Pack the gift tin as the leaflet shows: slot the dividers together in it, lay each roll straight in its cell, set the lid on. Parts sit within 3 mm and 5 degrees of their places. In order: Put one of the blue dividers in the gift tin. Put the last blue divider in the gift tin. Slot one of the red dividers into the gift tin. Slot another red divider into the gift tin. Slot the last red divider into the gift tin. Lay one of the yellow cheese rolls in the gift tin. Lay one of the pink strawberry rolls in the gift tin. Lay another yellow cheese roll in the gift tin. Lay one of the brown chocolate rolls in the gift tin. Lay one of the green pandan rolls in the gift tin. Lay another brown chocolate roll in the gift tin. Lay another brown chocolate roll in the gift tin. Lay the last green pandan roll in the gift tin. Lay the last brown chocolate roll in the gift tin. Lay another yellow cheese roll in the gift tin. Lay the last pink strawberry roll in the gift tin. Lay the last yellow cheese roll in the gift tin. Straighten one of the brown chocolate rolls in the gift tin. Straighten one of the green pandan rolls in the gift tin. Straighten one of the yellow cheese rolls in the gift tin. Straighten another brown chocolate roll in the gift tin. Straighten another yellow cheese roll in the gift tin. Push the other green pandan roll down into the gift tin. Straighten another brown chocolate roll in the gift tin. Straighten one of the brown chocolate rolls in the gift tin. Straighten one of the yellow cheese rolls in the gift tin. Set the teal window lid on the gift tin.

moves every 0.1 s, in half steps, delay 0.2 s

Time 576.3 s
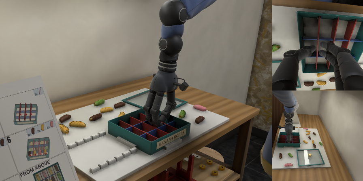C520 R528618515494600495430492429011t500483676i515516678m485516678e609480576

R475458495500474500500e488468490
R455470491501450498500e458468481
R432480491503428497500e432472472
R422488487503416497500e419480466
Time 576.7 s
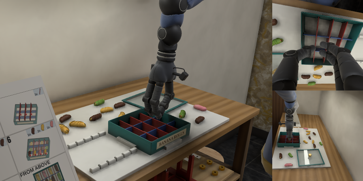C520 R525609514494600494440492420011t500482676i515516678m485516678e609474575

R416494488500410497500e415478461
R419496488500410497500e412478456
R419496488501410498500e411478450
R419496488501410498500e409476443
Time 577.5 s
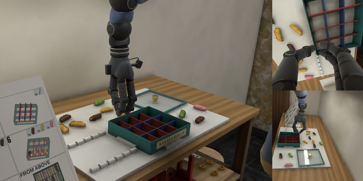C520 R492608510506600495558492419012t500482676i515516678m485516678e573463556

R421496486500410497500e414478413
R421498486500410497500e418484411
R419496488500410497500e422484407
R418496486498410499500e426488405
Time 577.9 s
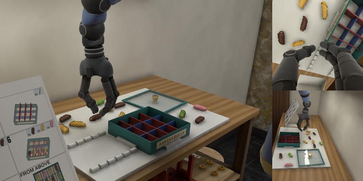C520 R475608507511599500595490471012t500482676i515516678m485516678e555458539

R418498486498408499500e428490399
R422502487500412497500e436504408
R432506488500424497500e447528435
R444514490498440499500e461544465
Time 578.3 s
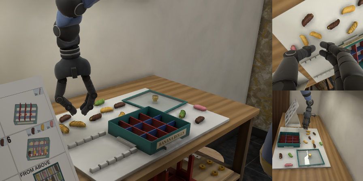C520 R458608505512599505593487535012t500482676i515516678m485516678e539454518

R468512494500466500500e479536488
hold
R503498497502498501500
R501496498
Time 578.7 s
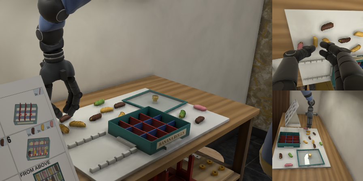C520 R448610504511599509574486566012t500482676i515516678m485516678e531459509

R500496497
R500502497t500503500i500497500m500497500
R500520497500498500500t500501500i500499500m500499500e495534512
R500538497500494500500t500505499i500496499m500496499e495554522
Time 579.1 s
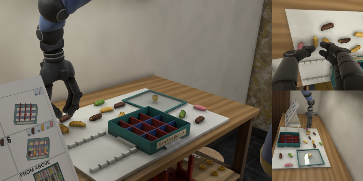C520 R448610504511599509574486566012t500482676i515516678m485516678e531459509

R501546498t500500501i500499500m500499500e495564525
R500542497502496501500t500504499i500496499m500496499e495562522
R500524497t500500501i500500501m500500501
Rt500503499i500498500m500498500
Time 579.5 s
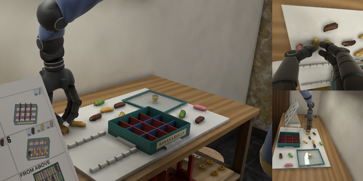C520 R448618504510599509572486568006t500485676i515513677m485513677e530467512

Rt500499501i500501501m500501501
Rt500502500i500497500m500497500
Rt500503501i500496501m500496501
Rt500504500i500495500
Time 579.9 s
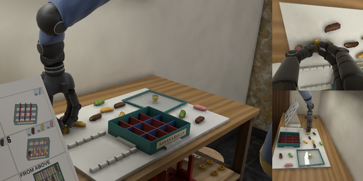C520 R448620504510599510571486569004t500486676i515512678m485512678e530471514

Rt500504500i500495500m500495500
Rt500505500i500493499m500494499
Rt500505500m500493499
Rt500506499
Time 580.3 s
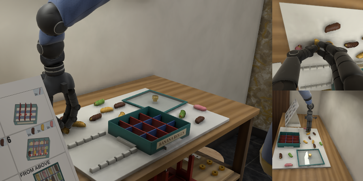C520 R448620504510599510571486569000t500489677i515509679m485509679e530471514

Rt500504498m500497498
Rt500509496i500492497m500493497
Rt500514493i500488495m500490495
Rt500514493i500488494m500489495
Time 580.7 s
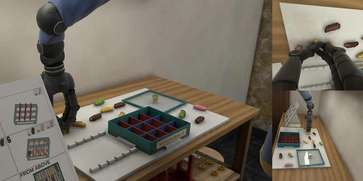C520 R448620504510599510571486569000t500492677i515505679m485505678e530471514

Ri500490495
hold
hold
hold
hold
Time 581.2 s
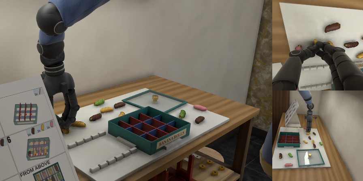C520 R448620504510599510571486569000t500495676i515503678m485503677e530471514

R501476498500514500500e507512516
R504452498499532502500
R510442500497556500500
R516448500497572500500
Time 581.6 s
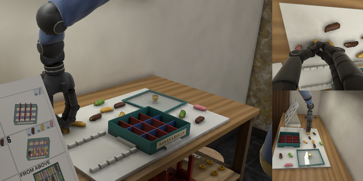C520 R448619503510599509574486566000t500495675i515503678m485503677e531471515

R527458499497580500500
R536464501497582500500
R544474500494584501500
R548480498494582501500
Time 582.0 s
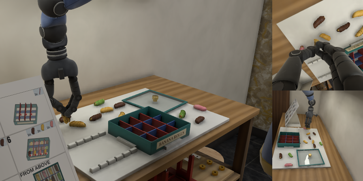C520 R451608504511599502596488525000t500495675i515503678m485503677e538471525

R550488500494582498500e558534571
R551490498494582498500e562536569
R551496498494584498500e568544572
R552496499494584498500e573546571
